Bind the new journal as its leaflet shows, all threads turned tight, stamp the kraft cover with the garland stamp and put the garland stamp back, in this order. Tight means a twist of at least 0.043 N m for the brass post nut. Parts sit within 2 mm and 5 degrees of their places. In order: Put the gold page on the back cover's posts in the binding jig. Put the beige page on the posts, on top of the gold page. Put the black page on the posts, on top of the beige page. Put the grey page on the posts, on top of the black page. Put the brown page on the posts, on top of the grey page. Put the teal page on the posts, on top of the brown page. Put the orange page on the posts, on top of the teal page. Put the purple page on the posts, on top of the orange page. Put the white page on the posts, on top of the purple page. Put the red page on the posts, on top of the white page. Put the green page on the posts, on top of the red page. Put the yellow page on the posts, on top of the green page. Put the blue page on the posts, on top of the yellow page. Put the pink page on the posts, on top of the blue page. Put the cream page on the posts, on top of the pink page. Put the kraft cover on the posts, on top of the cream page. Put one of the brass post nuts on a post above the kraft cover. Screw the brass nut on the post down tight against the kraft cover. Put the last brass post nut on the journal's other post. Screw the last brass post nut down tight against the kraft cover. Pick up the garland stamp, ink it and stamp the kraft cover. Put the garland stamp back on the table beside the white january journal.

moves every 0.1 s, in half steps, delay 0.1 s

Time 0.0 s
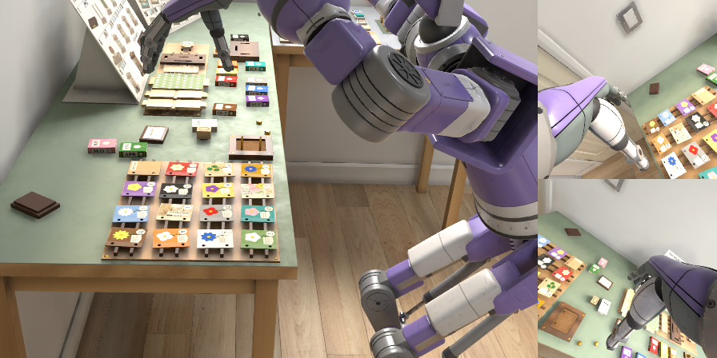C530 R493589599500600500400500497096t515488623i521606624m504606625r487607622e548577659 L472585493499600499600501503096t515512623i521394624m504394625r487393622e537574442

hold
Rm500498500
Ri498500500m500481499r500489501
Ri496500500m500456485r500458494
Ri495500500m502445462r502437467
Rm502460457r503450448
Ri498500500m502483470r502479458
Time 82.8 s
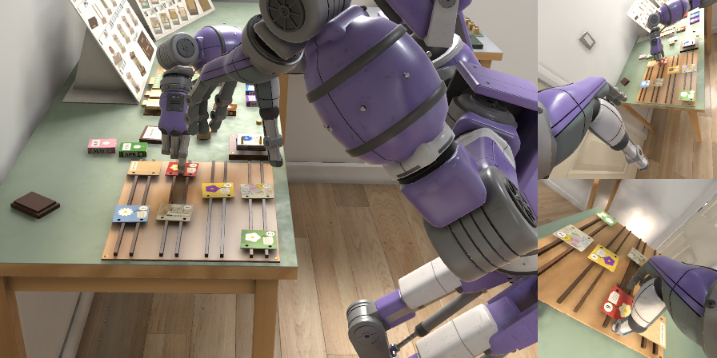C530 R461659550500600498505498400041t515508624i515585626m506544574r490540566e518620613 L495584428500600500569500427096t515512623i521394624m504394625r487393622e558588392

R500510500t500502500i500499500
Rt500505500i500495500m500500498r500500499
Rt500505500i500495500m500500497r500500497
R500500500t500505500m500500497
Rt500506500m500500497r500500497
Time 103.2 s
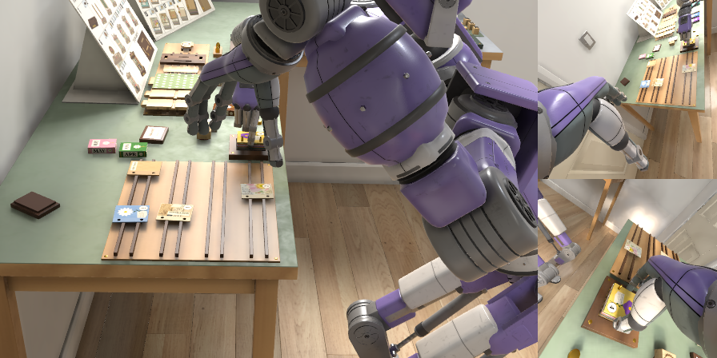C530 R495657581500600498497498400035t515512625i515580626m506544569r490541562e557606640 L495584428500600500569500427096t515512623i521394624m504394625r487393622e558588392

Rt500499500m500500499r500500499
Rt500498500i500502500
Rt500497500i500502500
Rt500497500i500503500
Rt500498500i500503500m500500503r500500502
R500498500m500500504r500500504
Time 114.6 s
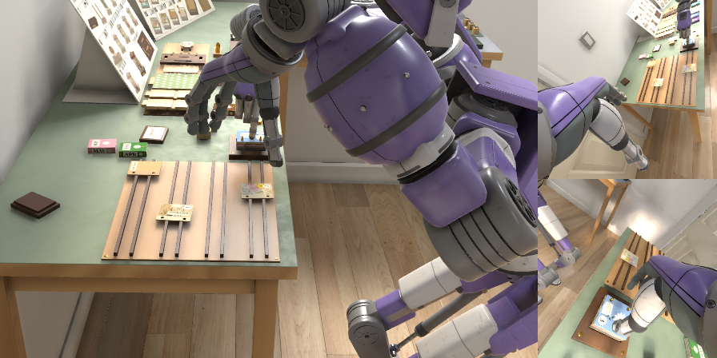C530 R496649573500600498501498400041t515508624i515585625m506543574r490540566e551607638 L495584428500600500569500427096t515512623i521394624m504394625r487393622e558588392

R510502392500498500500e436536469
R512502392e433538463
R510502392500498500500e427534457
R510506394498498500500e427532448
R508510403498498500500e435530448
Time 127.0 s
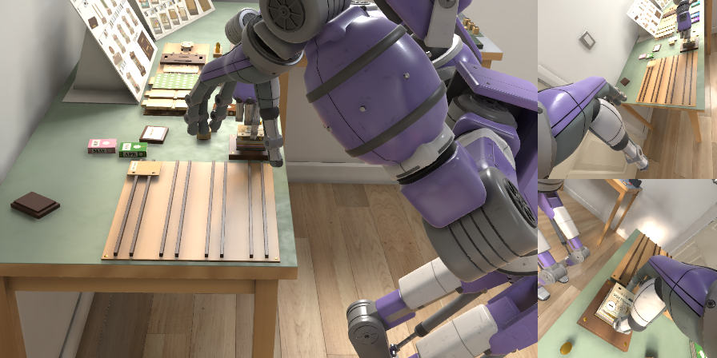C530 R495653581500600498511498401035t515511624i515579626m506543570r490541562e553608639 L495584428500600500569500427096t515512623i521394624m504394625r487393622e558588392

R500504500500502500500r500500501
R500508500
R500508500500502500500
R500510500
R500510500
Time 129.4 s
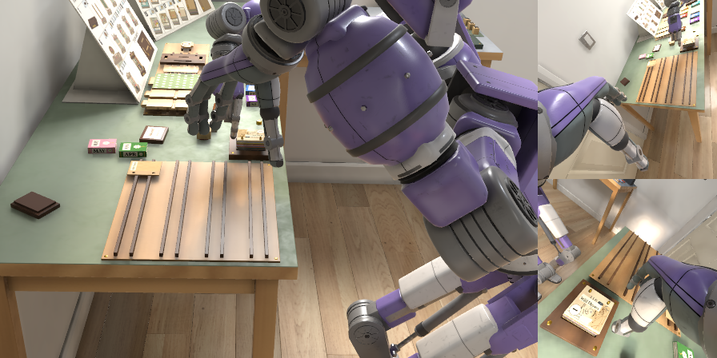C530 R480648572501600498508498400042t515507625i515586626m506543574r490540566e535615629 L495584428500600500569500427096t515512623i521394624m504394625r487393622e558588392

R407502443e415512435
R407504443e418502430
R408504445500502502500
R408504445500504502500
R411508448
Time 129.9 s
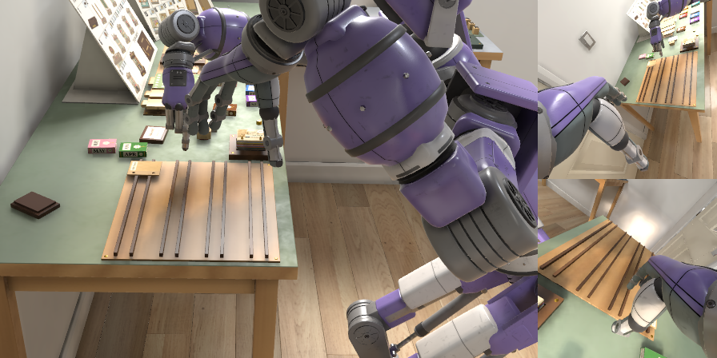C530 R456649558501600498506498400042t515507625i515586626m506543574r490540566e514616610 L495584428500600500569500427096t515512623i521394624m504394625r487393622e558588392

R427516457
R447526468501502504500
R469526483
R486516493
hold
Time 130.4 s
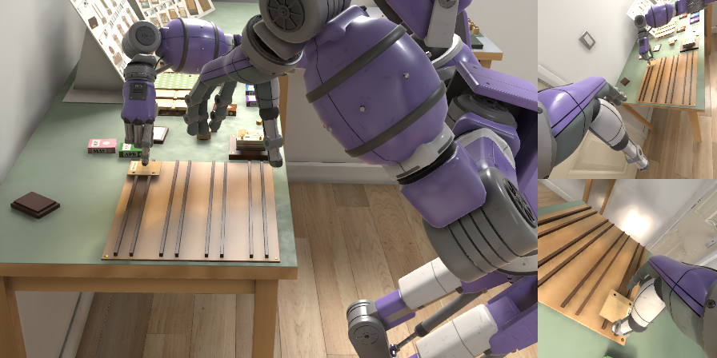C530 R442654549500600498505498400042t515507625i515586626m506543574r490540566e505615597 L495584428500600500569500427096t515512623i521394624m504394625r487393622e558588392

hold
hold
R500516500
R498532499
R498536499
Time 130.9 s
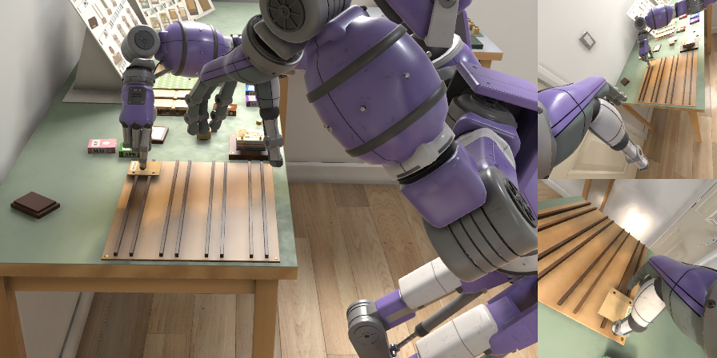C530 R442657549500600498505498400042t515507625i515586626m506543574r490540566e506617597 L495584428500600500569500427096t515512623i521394624m504394625r487393622e558588392

R500528498t500502500
R500518498t500504500i500498500
R500510500
Rt500504500
Ri500498500
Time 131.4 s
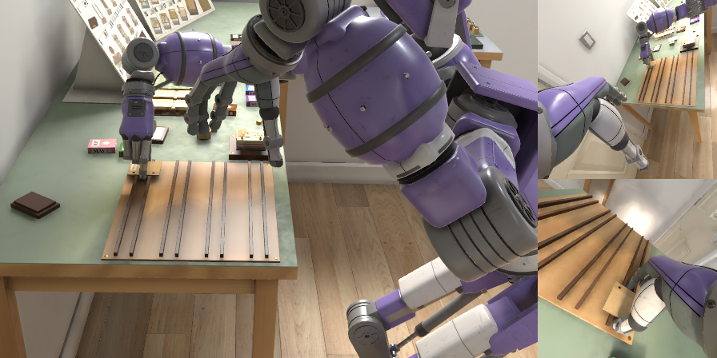C530 R441661549500600498505498400037t515512625i515584626m506543574r490540566e506619596 L495584428500600500569500427096t515512623i521394624m504394625r487393622e558588392

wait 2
Rt501502500
Rt501504500i500497500m500500498r500500498
R500496500m500500497r500500497
R500476500t500504500i501496500m500500497
R505452503i500496499m500500497r500500497
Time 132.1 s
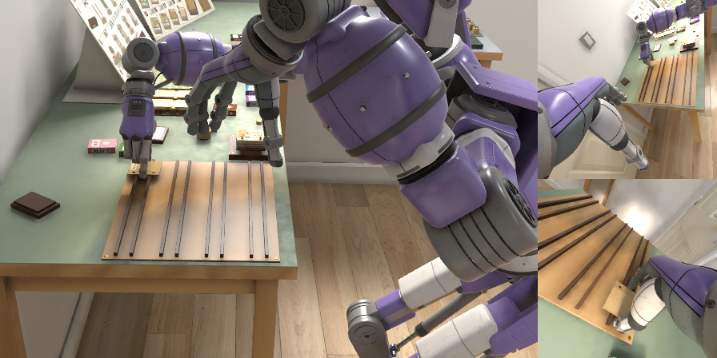C530 R441660549500600498505498400035t515513625i515583626m506543571r490540563e506618596 L495584428500600500569500427096t515512623i521394624m504394625r487393622e558588392

R527438516m500500497e512476538
R552442532t500505499i500495499r500501498e531482566
R574462547m500501498
R589486556r500501499
R595498558
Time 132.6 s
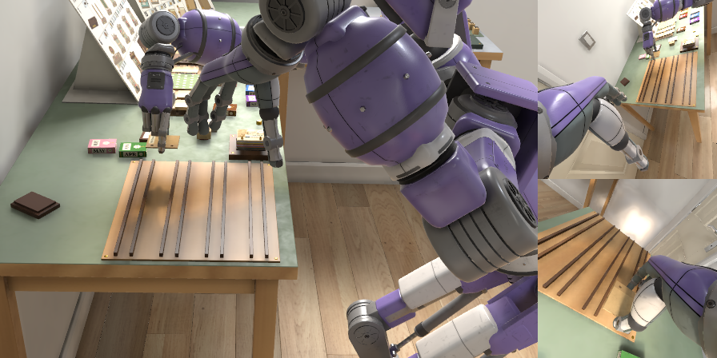C530 R455648557499600498504498400035t515513624i515582625m506544568r490541560e515616612 L495584428500600500569500427096t515512623i521394624m504394625r487393622e558588392

R597500558t499504500i500496500
R595500556t499503500i500497500m500499501r500500501
R593502559499500496500i500498500m500499502e590484570
R594502561t500503500r500499502e595472567
R593502559t501504500i501497500e598462560
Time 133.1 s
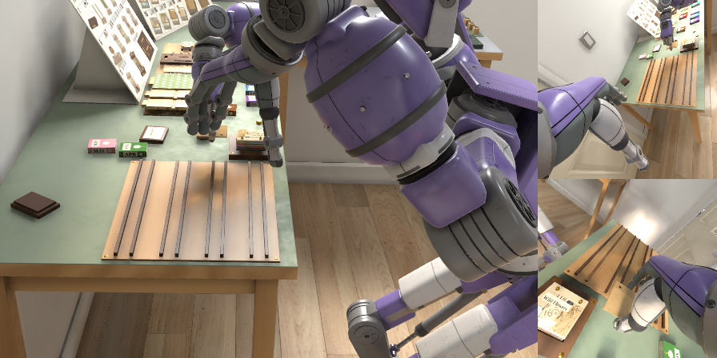C530 R479648572499600498504498400035t514513624i515583625m506543569r490541561e538613631 L495584428500600500569500427096t515512623i521394624m504394625r487393622e558588392

R588504552
R573508543i500496500
R547518529
R522526515
R507522504
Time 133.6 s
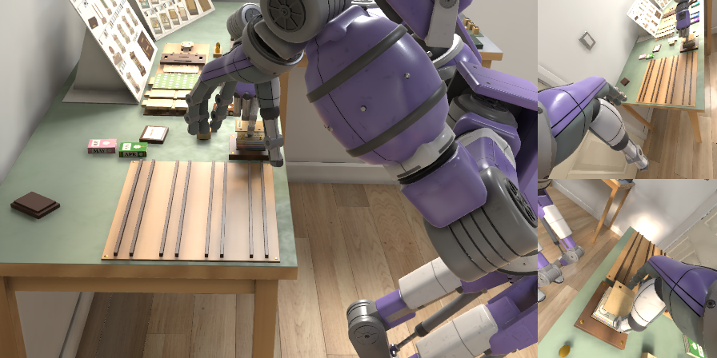C530 R495652581500600498504498400035t515513624i515583625m506543569r490541562e555606639 L495584428500600500569500427096t515512623i521394624m504394625r487393622e558588392

hold
hold
hold
R500500502
hold
R500502502
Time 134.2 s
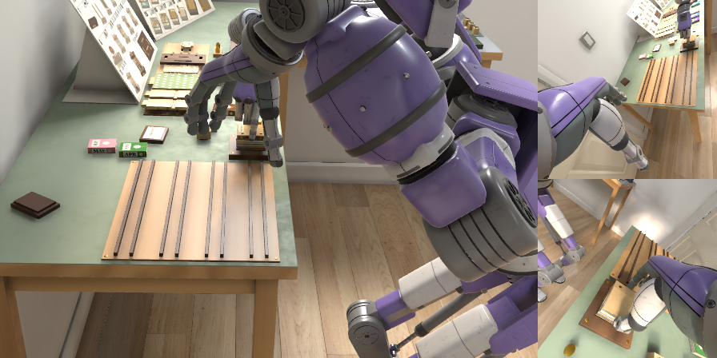C530 R495653582500600498504498400035t515513624i515583625m506543569r490541562e555606639 L495584428500600500569500427096t515512623i521394624m504394625r487393622e558588392

R499504502
R498506500
R500506500
R502506500
R500506500
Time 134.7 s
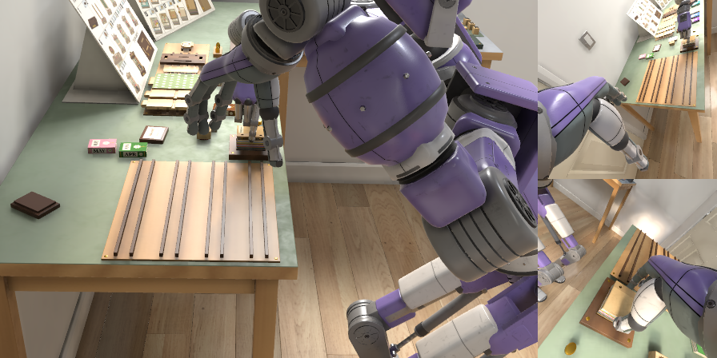C530 R495654582500600498504498400035t515513624i515583625m506543569r490541562e555606639 L495584428500600500569500427096t515512623i521394624m504394625r487393622e558588392

hold
R500502500
hold
hold
hold
Rt499503500
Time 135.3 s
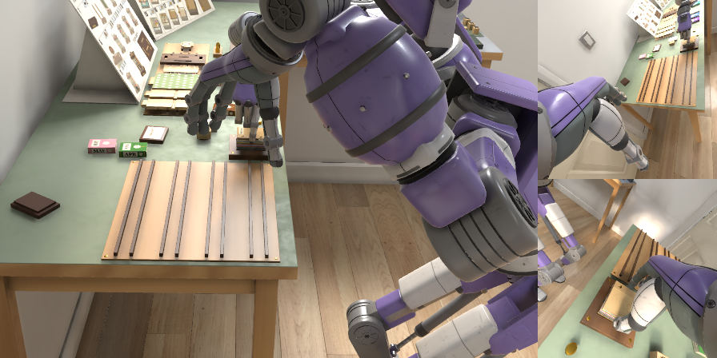C530 R495655582500600498504498400035t515513624i515583625m506543569r490541562e555606639 L495584428500600500569500427096t515512623i521394624m504394625r487393622e558588392

Rt499500500i500500501
Rt500493501i501506501m500500502
Rt501484501i501516500m500500503r500500502
Rt501481500i500518499m500500504r500500503
Rt501483498m500500503r500500503
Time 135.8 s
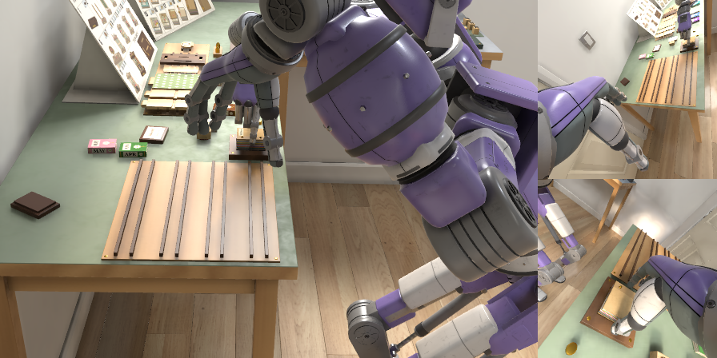C530 R495655582500600498504498400058t515498625i515598626m506543572r490540564e555606639 L495584428500600500569500427096t515512623i521394624m504394625r487393622e558588392

Ri500507498r500500502
hold
Rt500498499
hold
Rt500505501i500495501
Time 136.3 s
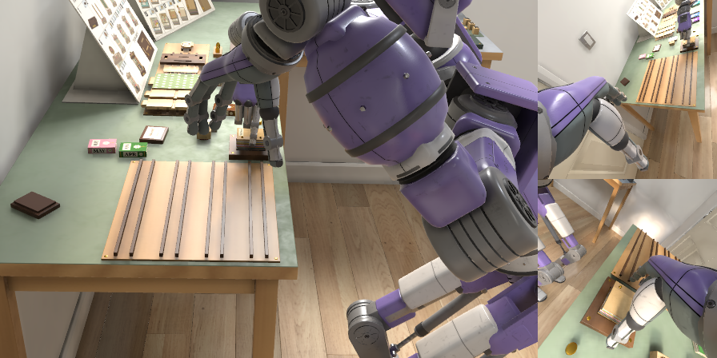C530 R495654582500600498504498400070t515489623i515605624m506543574r490540566e555606639 L495584428500600500569500427096t515512623i521394624m504394625r487393622e558588392

R500484500t500511502i500487502
R500464500t500514501i500483496
R500444500t500513496i500486493
R500436500t499510491i500489485
R500438500t500511485i501489487
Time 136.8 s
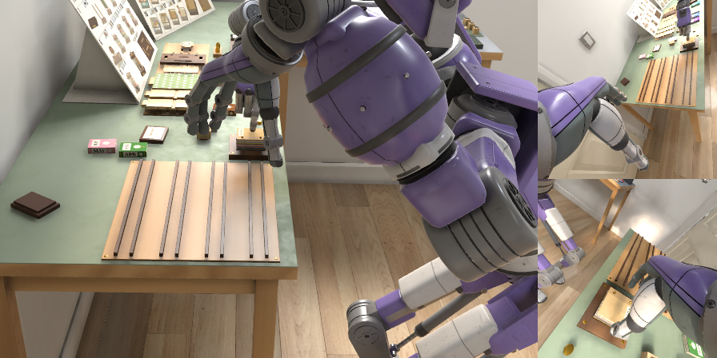C530 R495645582500600498504498400041t515507621i515583617m506543574r490540566e555605639 L495584428500600500569500427096t515512623i521394624m504394625r487393622e558588392

R500448500t500510486i501490491
R500470500t501512491i500497497
R498486500t500504496i500497499
R500498500t500502499i500497500
Ri500499499
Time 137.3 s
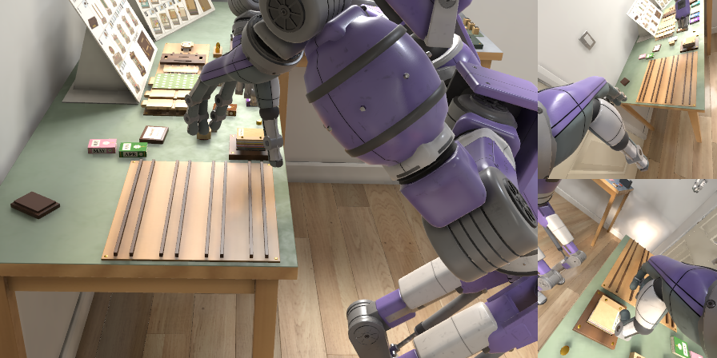C530 R495637582500600498504498400024t516519607i516573608m506543574r490540566e554604639 L495584428500600500569500427096t515512623i521394624m504394625r487393622e558588392

Rt500503499i500498499m500500498r500500499
Rt501503500i500499500m500501500r500500501
Rt500501500i500498500r500500499 B500503506
Rt501500500i500500501m500500501r500500501 B499509519
Rt500501500 B498517536
B496525551
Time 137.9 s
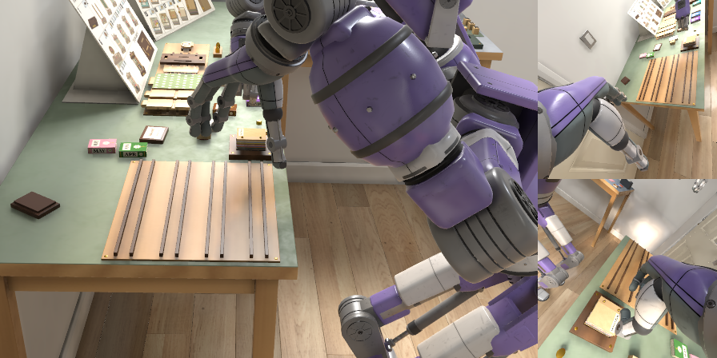C530 R493637577500600498508498400021t517521606i517571608m506544574r490540566e548604634 L498584423500600500571500430096t515512623i521394624m504394625r487393622e564588387

Rt500501500 B496530561
B495533566
B495534568
B495531563
B496526555
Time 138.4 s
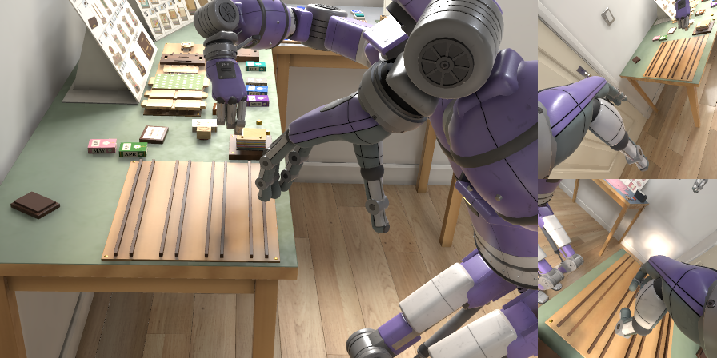C530 R486637536501600498530498405020t516522607i517572608m506544574r490540566e527604603 L525585387500600500585500447096t515512623i521394624m504394625r487393622e598588367

B497520543
B499513527
B500505511
hold
hold
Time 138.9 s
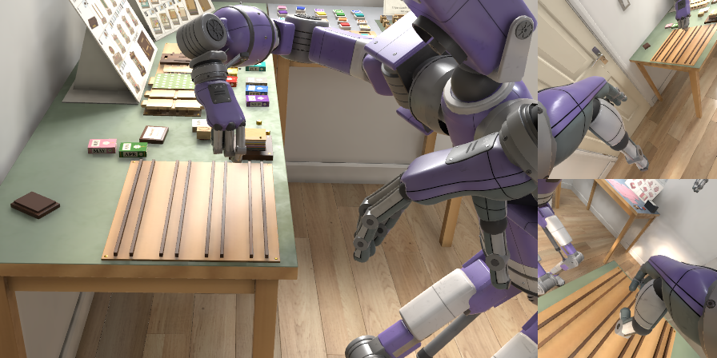C530 R486637516501600499540498408020t516522607i517572608m506544574r490540566e520604591 L541585372500600500590501457096t515512623i521394624m504394625r487393622e612588362

hold
hold
hold
hold
R501500506
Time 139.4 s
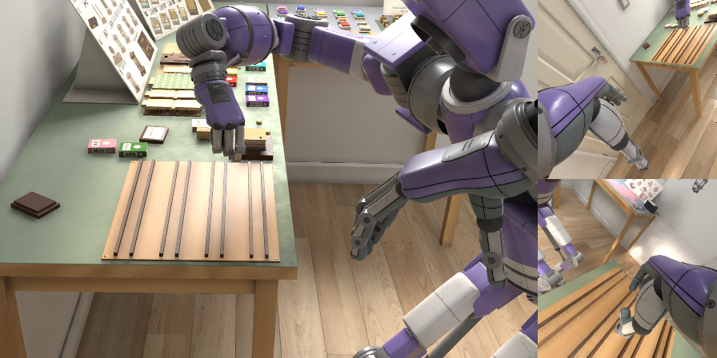C530 R486637517501600498540498408020t516522607i517572608m506544574r490540566e520604591 L541584373500600500590500457096t515512623i521394624m504394625r487393622e612588362

R506500533500498500500
R512500565500496500500
R517502593500492500500
R520502604500488500500
R522502610500486500500
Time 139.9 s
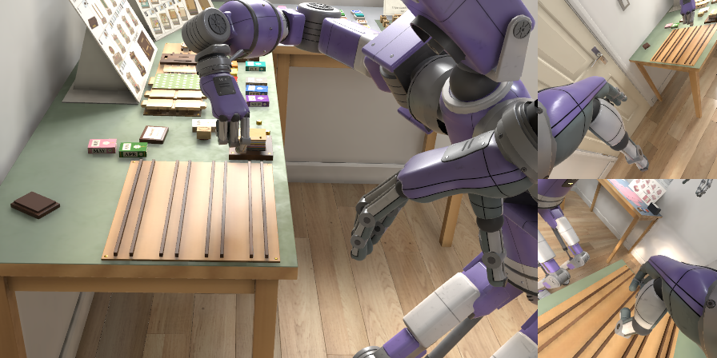C530 R489637531501600498544498410020t516522607i517572608m506544574r490540566e532595598 L541584373500600500590500457096t515512623i521394624m504394625r487393622e612588362

R522500612502486500500
R522502612502486500500
R522502612502486500500
R522502610502486500500e541476508
R522500610502488500500e537484507
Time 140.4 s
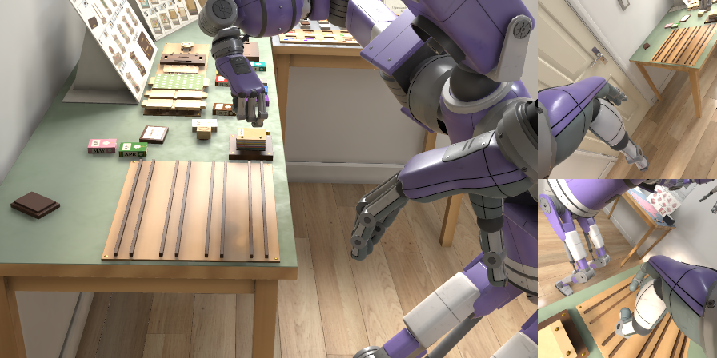C530 R495638560501600498554498416020t516522607i517572608m506544574r490540566e547584602 L541584373500600500590500457096t515512623i521394624m504394625r487393622e612588362

R520502612502488501500
R520502611502486501500
R520502611502486500500
R520506612504486499500
R519526598504486499500
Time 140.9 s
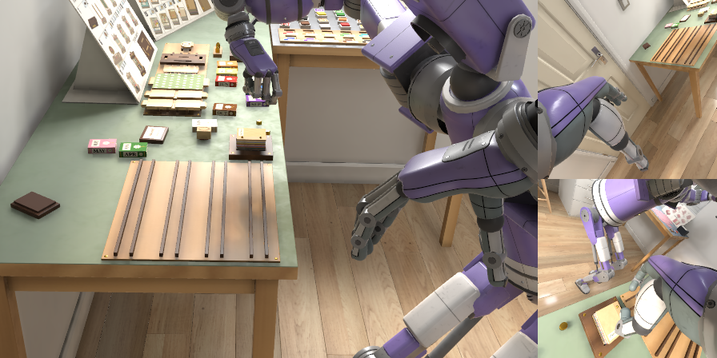C530 R500638588500600498563499423020t516522607i517572608m506544574r490540566e553581603 L541584373500600500590500457096t515512623i521394624m504394625r487393622e612588362

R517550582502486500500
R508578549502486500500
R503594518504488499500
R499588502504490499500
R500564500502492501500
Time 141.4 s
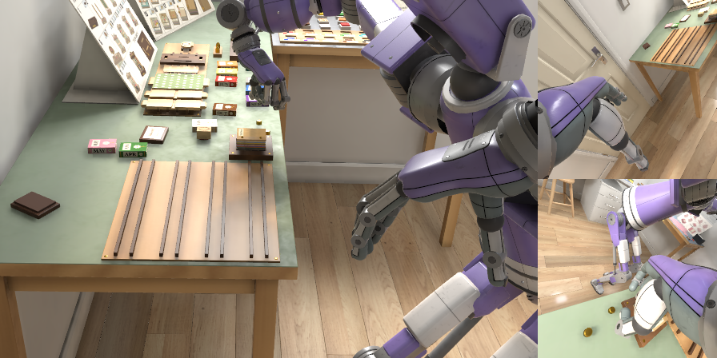C530 R503654603501600499572499430020t516522607i517572608m506544574r490540566e548585603 L541584373500600500590500457096t515512623i521394624m504394625r487393622e612588362

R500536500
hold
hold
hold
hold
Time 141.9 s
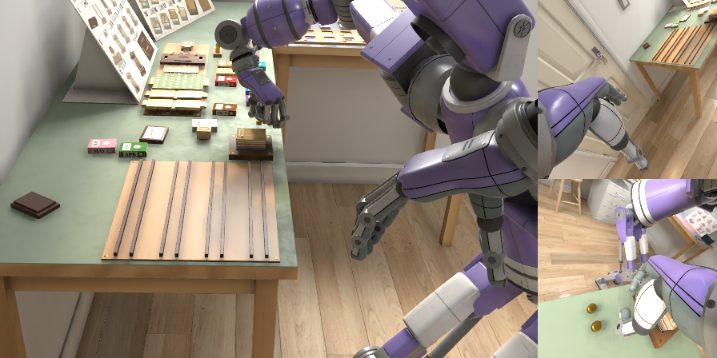C530 R503661603500600500574500432020t516522607i517572608m506544574r490540566e547586603 L541584373500600500590500457096t515512623i521394624m504394625r487393622e612588362

R499496513500514500500
R501492527500530500500
R501492537500538500500
R501496537500536500500
R501500537500536500500
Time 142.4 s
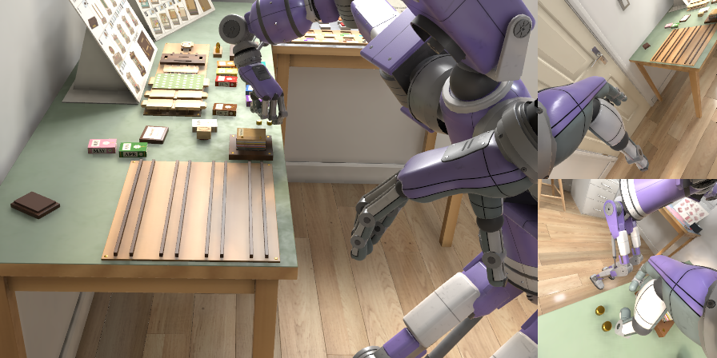C530 R503660608500600500559500419020t516522607i517572608m506544574r490540566e548585603 L541584373500600500590500457096t515512623i521394624m504394625r487393622e612588362

R503502536500536500500
R503506534500536500500
R502510531500532500500
R501508520500522500500
hold
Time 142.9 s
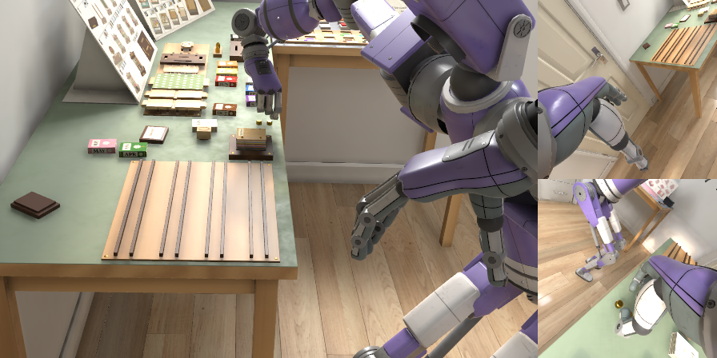C530 R504661617500600500532500405020t516522607i517572608m506544574r490540566e548587603 L541584373500600500590500457096t515512623i521394624m504394625r487393622e612588362

hold
hold
R501510496t501505500i501495500
R504522493t500502499i500497499r500500499
R504526493t500501500
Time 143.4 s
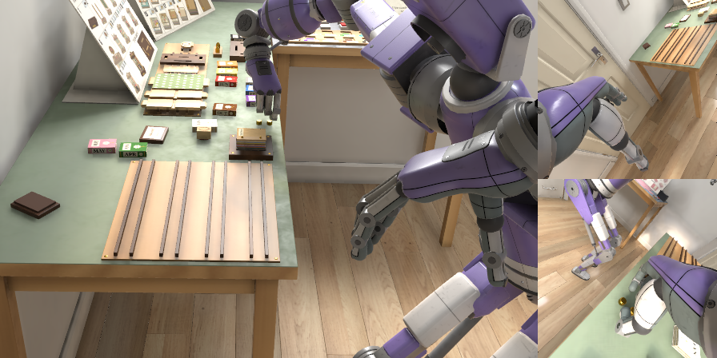C530 R504663616500600500530500405016t517525606i517568608m506544574r490540566e549587603 L541584373500600500590500457096t515512623i521394624m504394625r487393622e612588362

R501522496t500498500i500499500
R500516498t500501499i500497499m500500499r500500499
R500510500t500501500i500500501m500500501r500500501
Rt500502500i500498500m500500499r500499500
Ri500500501m500500501r500500501
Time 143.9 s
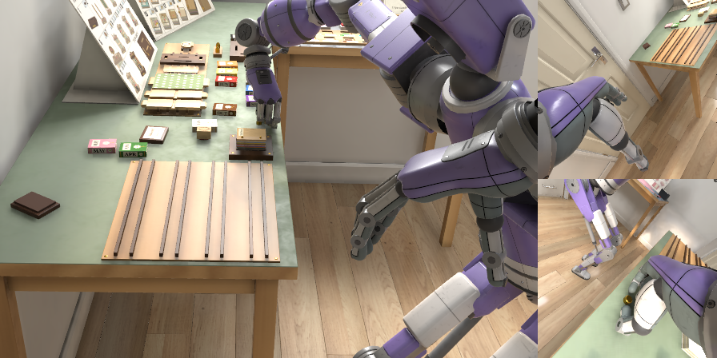C530 R504667616500600500530500405014t517526606i517567608m506543574r490540566e548588603 L541584373500600500590500457096t515512623i521394624m504394625r487393622e612588362

Rt500501500i500498499
Rt501504499i501496498m500500498r500501498
Rt501504500i501495500m500501500r500500499
Rt500504501m500500501r500500501
Rt500503501i500496501
Ri500495500r500500501
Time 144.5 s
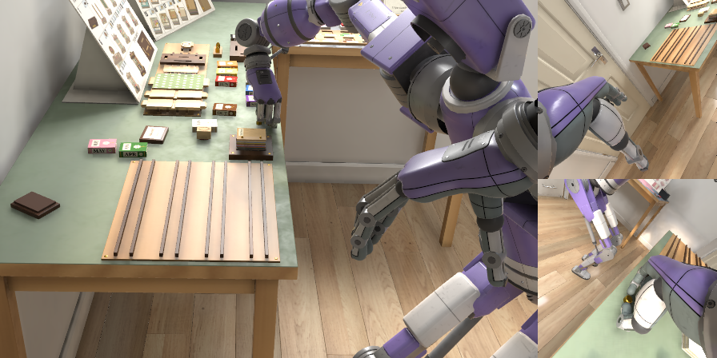C530 R504667616500600500530500405007t517531607i518561608m506543574r490540566e548588603 L541584373500600500590500457096t515512623i521394624m504394625r487393622e612588362

Rt500503500i500495500
Rt500503500i500495500
Rt500501500i500499500
Rt500501498i500498498m500500499r500500499
Rt501503497i501496497m500500497r500500497
Rt501505497i501494497
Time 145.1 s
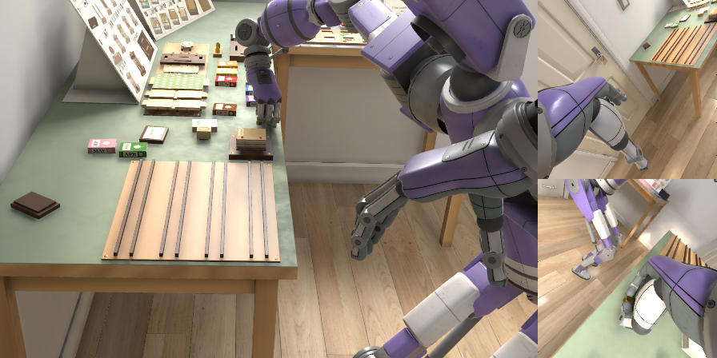C530 R504667616500600500530500405003t517533606i518557608m506543574r490540566e548588603 L541584373500600500590500457096t515512623i521394624m504394625r487393622e612588362

Rm500500497r500500497
Rt500505498i501493497m500500497r500500497
Rm500500497r500500497
Rm500500497r500500497
Rm500500497r500501497
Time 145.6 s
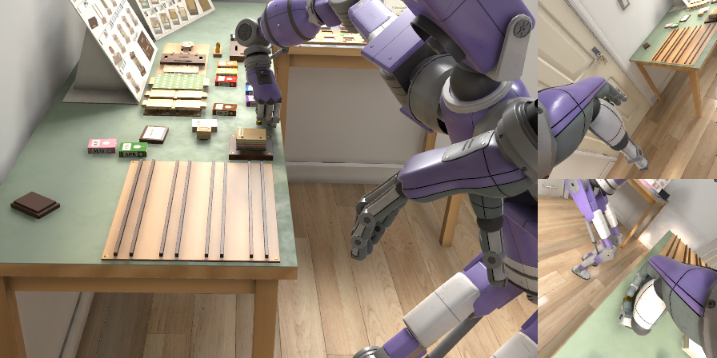C530 R504667616500600500530500405001t518534606i518557608m507543569r490541561e548588603 L541584373500600500590500457096t515512623i521394624m504394625r487393622e612588362

R500496500
R500474500m500500497r500501497
R497448497
R489430474
R476432446m500501498r500501499
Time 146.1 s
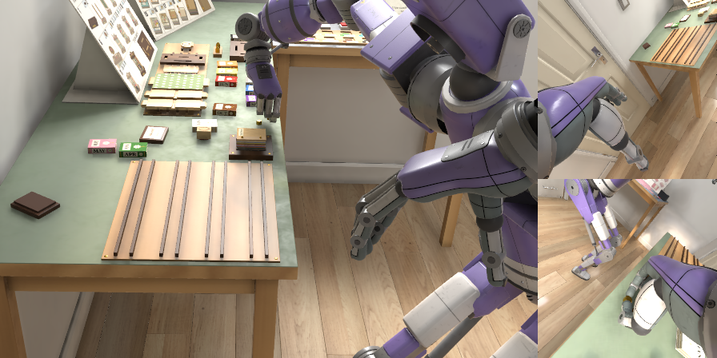C530 R504660615500600500530500405001t518534606i518557608m507543565r490542557e551584604 L541584373500600500590500457096t515512623i521394624m504394625r487393622e612588362

R465456420
R459484405
R455498398
R455500396
R458500401
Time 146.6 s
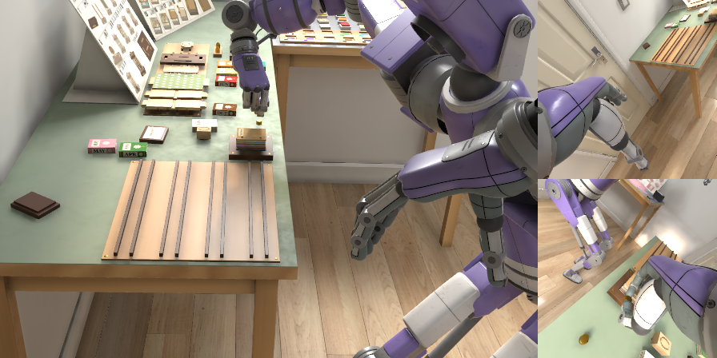C530 R494652593500600500530500405002t518534606i518557608m507544563r490543556e550583603 L541584373500600500590500457096t515512623i521394624m504394625r487393622e612588362

R463502410
R469504427
R477508450
R490506476
hold
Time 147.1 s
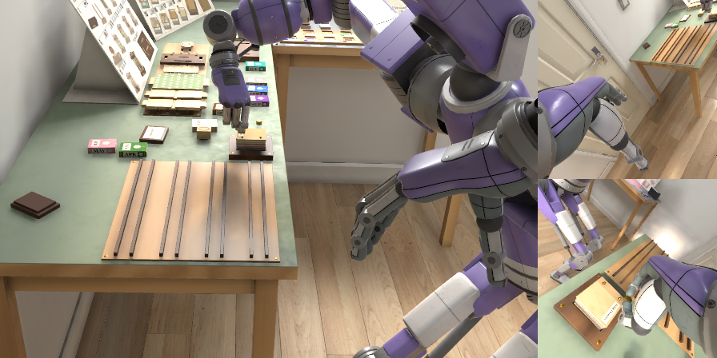C530 R486653575500600500530500405002t518534606i518557608m507544563r490543556e545586602 L541584373500600500590500457096t515512623i521394624m504394625r487393622e612588362

hold
hold
hold
hold
R511504503
R520506507
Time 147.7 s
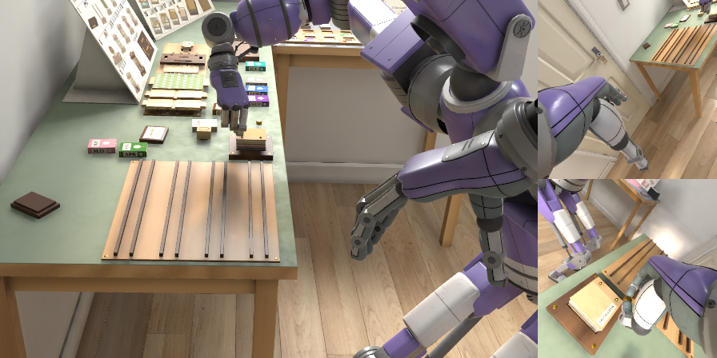C530 R487654575500600500530500405002t518534606i518557608m507544563r490543556e545586602 L541584373500600500590500457096t515512623i521394624m504394625r487393622e612588362

R518508506
R507508502
R500508500
R500506500
R500504502
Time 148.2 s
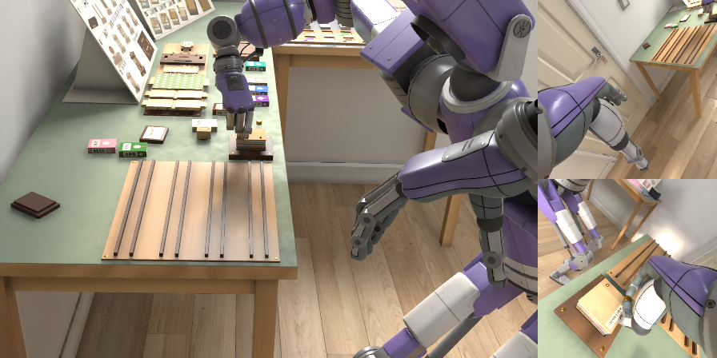C530 R489655575500600500530500405002t518534606i518557608m507544563r490543556e547585603 L541584373500600500590500457096t515512623i521394624m504394625r487393622e612588362

R500504502
hold
R500502500
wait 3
R499500504
hold
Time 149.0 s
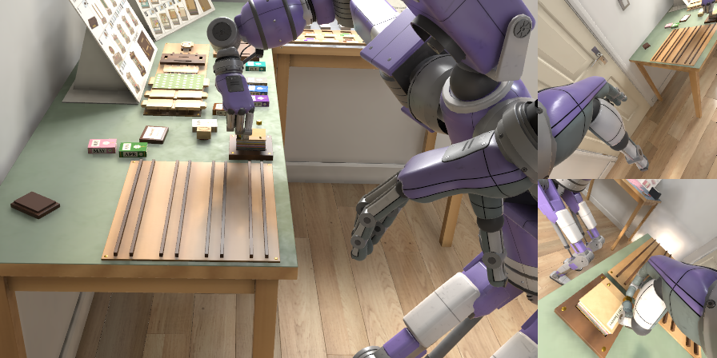C530 R489656576500600500530500405002t518534606i518557608m507544563r490543556e547585603 L541584373500600500590500457096t515512623i521394624m504394625r487393622e612588362

hold
hold
Rt501504498i501498498m500500501r500500501
Rt500498500i500504500m500500502r500499502
Rt499498500i501504500m500500503r500499503
Rt496498500i504503500m500500503
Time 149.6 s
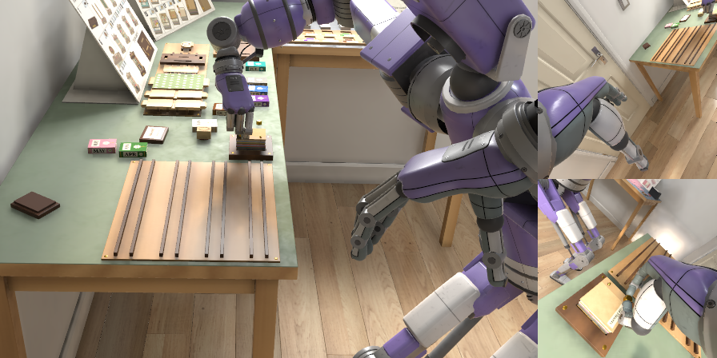C530 R489656576500600500530500405005t517533606i519561608m507544565r490542558e547585603 L541584373500600500590500457096t515512623i521394624m504394625r487393622e612588362

Rt492500500i507499500r500500502
Rt491502500i509497500m500500502
Ri505496500r500500501
Rt499504499i501494499m500500502r500500501
Rt504507499i496492498
